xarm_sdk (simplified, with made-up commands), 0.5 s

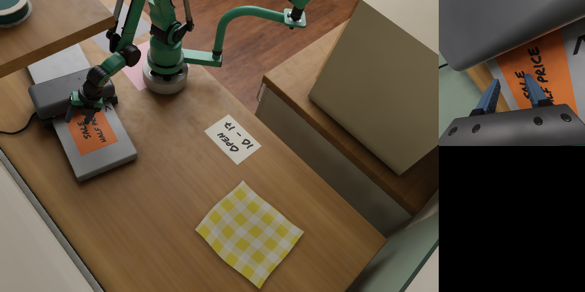R 239 -211 60, 14 -40 -90, -30 85 -43, 40. Camera 814 81 947, -52 10 -85, -4 99 14
arm.set_servo_cartesian([238.6, -211.3, 60.2, -154.8, -0.1, -160.4])
arm.set_gripper_position(448)

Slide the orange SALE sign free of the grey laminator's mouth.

arm.set_servo_cartesian([241.5, -209.3, 53.5, -154.9, -0.1, -160.4])
